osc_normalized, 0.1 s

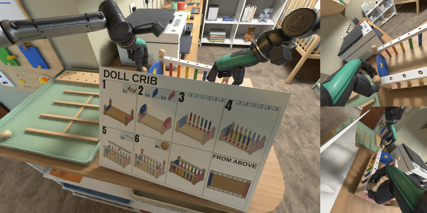R 558 -87 156, -2 0 -100, 36 93 0, 20, tips 15 28 124, 24 63 125, 6 64 125, -11 43 56, -22 42 51. L 644 192 161, 2 0 -100, -100 -2 -2, 23, tips 15 -27 125, 24 -66 126, 6 -64 126, -10 -40 66, -21 -39 59. Base. Head 11 34. Camera 171 18 455, 68 16 -71, 19 -98 -4

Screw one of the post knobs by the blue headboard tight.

[0.000, 0.000, 0.000, 0.000, 0.000, 0.000, 0.88, 0.000, 0.000, 0.000, 0.000, 0.000, 0.000, 0.000, 0.000, 0.000, 0.000, 0.000, 0.000, 0.000, 0.000, 0.000, -0.003, 0.000, 0.002, -0.001, -0.002, -0.016, 0.89, 0.013, -0.093, -0.038, 0.000, 0.041, -0.012, -0.006, 0.035, -0.018, 0.000, 0.001, -0.016, 0.002, -0.004, -0.010, 0.000, 0.000, 0.000, 0.000, 0.000]
